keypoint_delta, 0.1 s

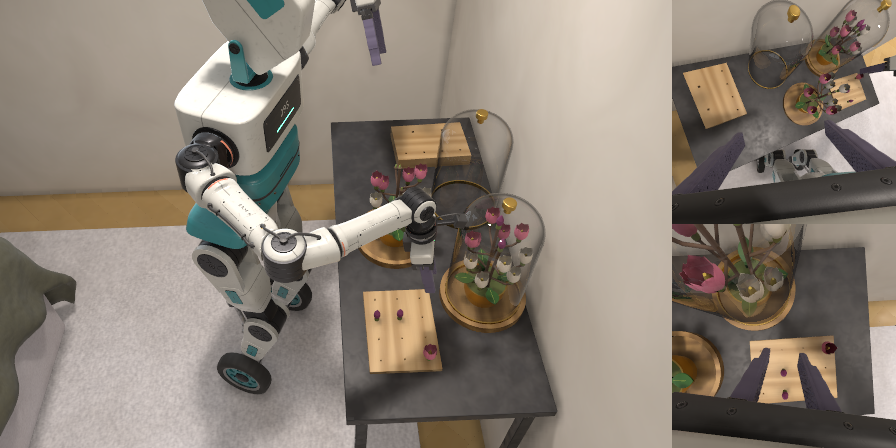R 211 1151 827, 20 98 -3, -17 0 -99, 45. L 103 891 1386, 21 90 -37, -16 -34 -93, 128. Base. Camera 1336, -1 75 66, 100 1 0

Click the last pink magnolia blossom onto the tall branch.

R500535454500500499500500499 L500500500499498496500501504 B500500500
